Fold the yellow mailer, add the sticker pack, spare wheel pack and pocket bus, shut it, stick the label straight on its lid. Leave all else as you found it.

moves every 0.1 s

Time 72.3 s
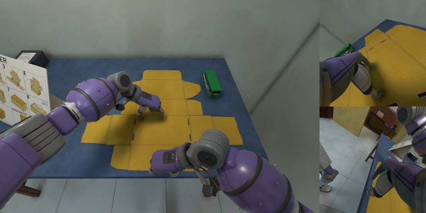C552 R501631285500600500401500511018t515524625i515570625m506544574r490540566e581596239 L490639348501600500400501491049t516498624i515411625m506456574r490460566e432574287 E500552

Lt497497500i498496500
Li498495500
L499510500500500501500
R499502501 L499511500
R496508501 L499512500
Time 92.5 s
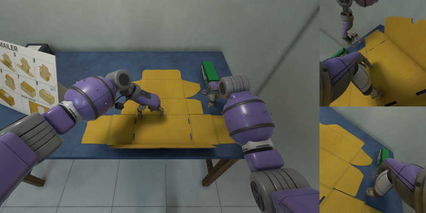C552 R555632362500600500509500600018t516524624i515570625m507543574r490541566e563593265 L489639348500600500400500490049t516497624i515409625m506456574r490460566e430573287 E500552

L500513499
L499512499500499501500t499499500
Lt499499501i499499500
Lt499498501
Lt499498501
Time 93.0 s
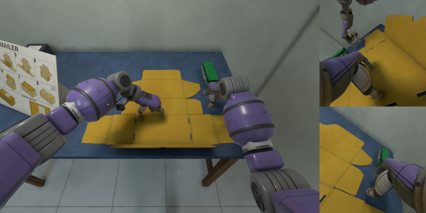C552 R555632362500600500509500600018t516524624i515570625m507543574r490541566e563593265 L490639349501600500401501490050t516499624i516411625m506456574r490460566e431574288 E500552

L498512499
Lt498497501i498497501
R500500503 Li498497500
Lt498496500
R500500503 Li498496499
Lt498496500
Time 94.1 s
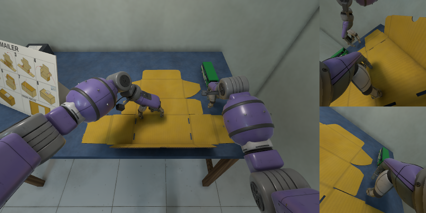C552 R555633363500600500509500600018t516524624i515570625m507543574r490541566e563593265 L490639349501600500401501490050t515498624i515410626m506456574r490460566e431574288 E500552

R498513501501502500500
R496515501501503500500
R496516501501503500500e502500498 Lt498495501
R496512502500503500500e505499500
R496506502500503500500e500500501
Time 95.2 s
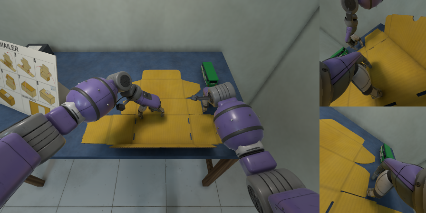C552 R550640363501600502519498598018t514524624i515570625m507543574r490541566e561594265 L490639349500600500401500489051t516498624i514407625m506456574r490460566e431574288 E500552

hold
Li500501500
Lt496493501
R498501501t502500500
R497501501499500500500 Li501502500
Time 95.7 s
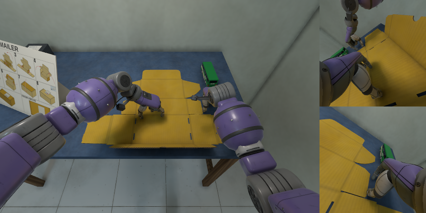C552 R550640363501600502519498598018t513524624i515570625m507543574r490541566e561594265 L490639349500600500401500489051t516498624i514408625m506456574r490460566e431574288 E500552

R497501502494500501500t503500501
R498499503490500502500t504499501 Lt495492500
R498498504488500503500t505498501e502486521 Li501502501
R498499504488499503500 Li501503501
R498499503491497504500t507498500 Lt496491500
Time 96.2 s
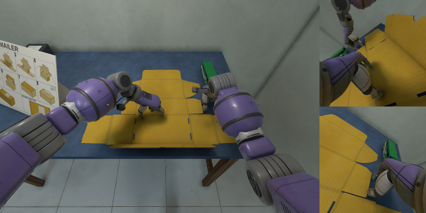C552 R550639363497599485518515597017t512525624i515570625m507543574r490541566e561588273 L490639349500600500401500489051t516498624i515408625m506456574r490460566e431574288 E500552

R497499502494495505500t507498500
R498500502497493505500
R498500501499492505500t508497501 Li501504501
R498501501500491505500t508497501
R498501501501491506500 Lt496490501
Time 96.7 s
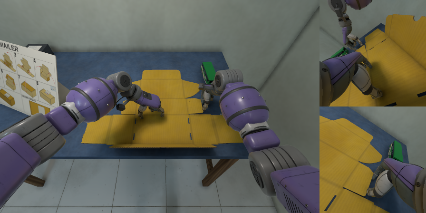C552 R549638363492598480503521598017t515525624i515571625m507543574r490541566e563586276 L490639349500600500401501489051t516498624i515408625m506456574r490460566e431574288 E500552

R498501501501493507500 Li501505500
R498501501501494508500i500499500
R499501501501494509500t504497500
R499501501501494509500 Lt497489500
R499500501502496509500t502498500
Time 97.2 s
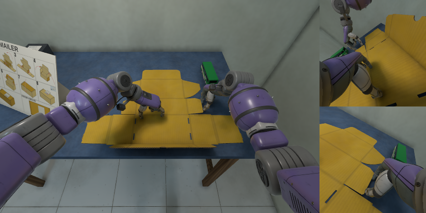C552 R550638363481596480489518598020t519522625i514571625m507543574r490541566e566585275 L490639349500600500401500489051t516498625i515408625m506456574r490460566e431574288 E500552

R498500501503498510500t500499500 Lt497489500
R498501500503499510500t498500500i501498500 Li501506501
R498501500502500510500t497501501i501498501
R498501500502501510500t497502500 Lt497488500
R497500500501502510500t497502500
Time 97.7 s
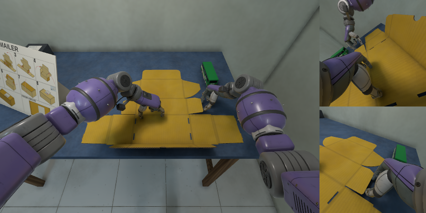C552 R550638363464592485486510599020t517522625i514570626m507543574r490541566e568586273 L490639349500600500401500489051t516498624i515408625m506456574r490460566e431574288 E500552

R497500500501502510500i502499500 Li500507501
R497500500501502510500 Lt498488500
R496500500501503510500
R496500500501503510500 Li501508501
R496500500501503510500i501499499
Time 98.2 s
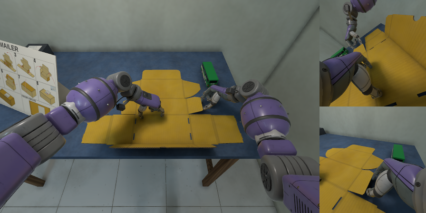C552 R549636363447584490491506599018t515523625i515569626m507543574r490541566e568588271 L490639349500600500401500489050t516497624i515408625m506456574r490460566e431574288 E500552

R496499500500503509500
R497500500500502506500
Ri500501500 Li501508501
R498502501500500500500 Lt499489501
Li501509501
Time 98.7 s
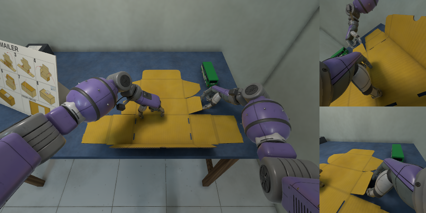C552 R548636363440580493494504600018t515523625i516569625m507543574r490541566e568588270 L490639349500600500401500489050t516497624i515408625m506456574r490460566e431574288 E500552

R498500501500500501500
R495495500502504504500 Li500509501
R492489500504507506500i500501501
R487488501503505501500
R482490501501501494500
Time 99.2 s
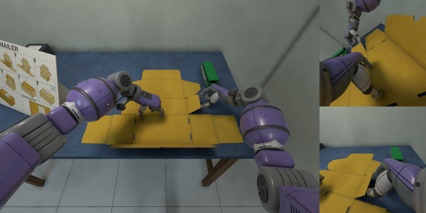C552 R545632363437577500501500600019t514523625i515570626m507543574r490541566e566592266 L490639349500600500401500489049t516497625i515409626m506456574r490460566e431574288 E500552

R481492501500500488500t501501499 Lt500489500
R483494501500500484500 Li501509500
R483494501500500481500
R484495502500500481500e496499503
R484497502500500482500e500497506
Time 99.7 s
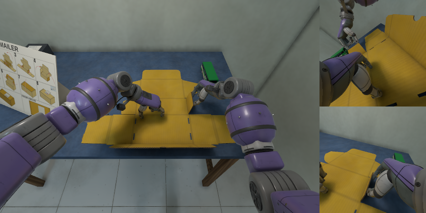C552 R536628363462593501501499600018t515524624i515570626m507543574r490541566e562593265 L490639349500600500401500489050t516497624i515409625m506456574r490460566e432574288 E500552

R484498501499500482500i499500499e497497507
R482500501499500481500i499500499e496495510
R480502501500500482500t501500501e494494511 Lt501489501i501510501
R478506501500499486500e492495511
R477510501500499490500e492495510
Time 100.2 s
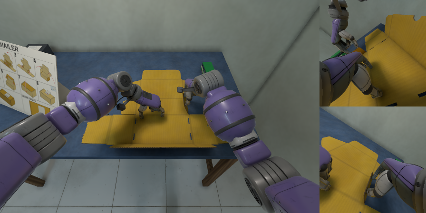C552 R527629363494600500501500600018t514524624i515570625m507543574r490541566e560591270 L490639349500600501401500489050t516497625i515409625m506456574r490460566e432574288 E500552

R479515501500500494500e494496509
R481518501500500497500e495496507
R488515501t502500500e496498504 Li500510500
R494510501 Lt501489500
R497509501
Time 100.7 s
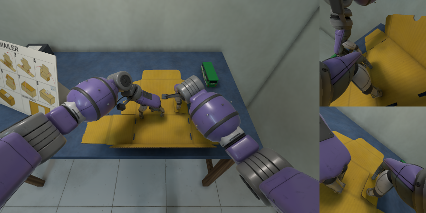C552 R519636363500600500500500600018t515524625i515570625m507543574r490541566e557589273 L490639349500600501401500489049t516497625i515410625m506456574r490460566e432574288 E500552

R498507501
R504495501t501499500
R512483501
R519480501500500502500 Li500508501
R522485501499500505500
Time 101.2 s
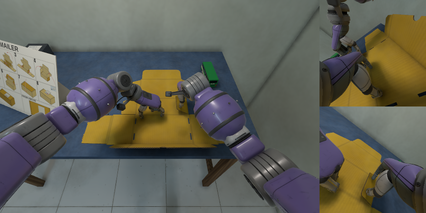C552 R524631363499600501500499600018t516523625i515570625m507543574r490541566e561589273 L490639349500600501401500490049t516497624i515410625m506456574r490460566e432574288 E500552

R522491501499500510500
R521496501500500514500t499500500 Li501508501
R520499501500500516500
R516501502500500516500
R515503502500500516500 Lt502490500
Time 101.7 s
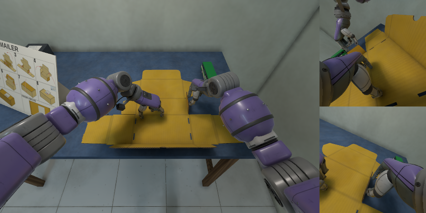C552 R533628363474597500500500600019t515523625i515570625m507543574r490541566e571589268 L490639349501600501401501490049t516497624i515410626m506456574r490460566e431574288 E500552

R514503501500500515500
R509502501500500510500
Li500507500
R500501501 Lt502491501
hold
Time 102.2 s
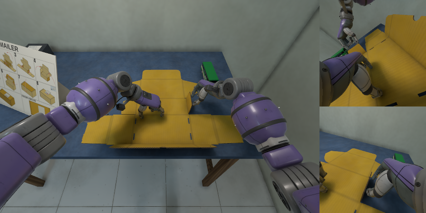C552 R537628363460592501500499600019t515523625i515570625m507543574r490541566e574589266 L490639349501600501401501490048t517497624i515410625m506456574r490460566e432574288 E500552

hold
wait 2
R499502500 Li500506501
hold
Lt502492501
hold
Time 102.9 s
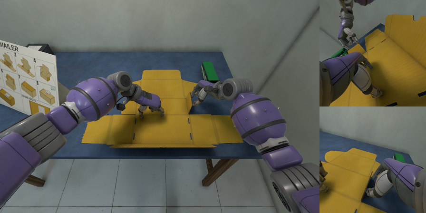C552 R536628363460592501500499600019t515523625i515570625m507543574r490541566e574589266 L490639349500600501401500490048t517496625i515410626m506456574r490460566e432574288 E500552

Li500505500
R497500501499500496500
R490499501499500489500 Lt502493500
R485499502500500484500
R482500502500500482500t500501500
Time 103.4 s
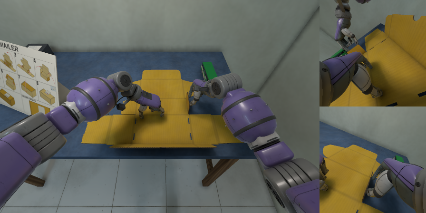C552 R533628363477597500500500600019t515523625i515570625m507543574r490541566e571589268 L490639349500600501401500490048t517496625i515410625m506456574r490460566e432574288 E500552

R480502501500500482500
R477505501500500484500 Li500504500
R475511501500500488500
R475517501500500492500 Lt502494500
R480519501500500496500
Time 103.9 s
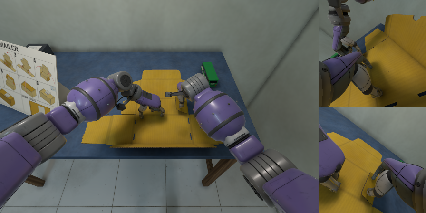C552 R521634363500600500500500600018t514524625i515570625m507543574r490541566e559589273 L490639349500600501401500490048t517496624i515410625m506456574r490460566e432574288 E500552

R488516501
R494514501t501500499
R496513500t502500499 Li501504501
R499511500
Lt502495501
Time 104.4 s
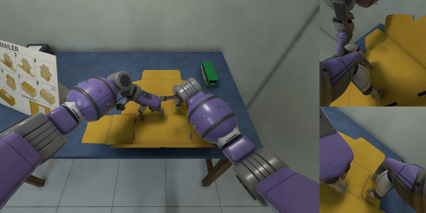C552 R518637364500600501500499600019t513523623i514569625m507543574r490541566e555589274 L490639349500600501401500490048t516496624i515410625m506456574r490460566e432574288 E500552

Rt504502501i501501501
hold
hold
R504499499t504502501
R510487500t505502501 Li500503501
R518479502500500502500t501500500e519496500 Lt502495501
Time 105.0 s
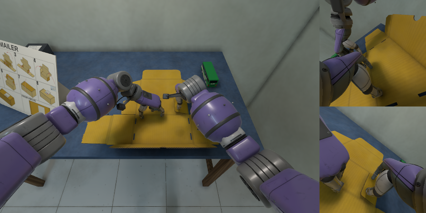C552 R521633363500600500500500600018t518524625i515571626m507543574r490541566e558589273 L490639349500600501401501490048t517496625i515410626m506456574r490460566e432574288 E500552

R522480501500500505500t499500500
R525488501500500510500 Li500503500
R524494501499500514500t498499500 Lt501496500i500502500
R522498501499500517500 Lt502496500
R518501502500500518500 Lt502497500
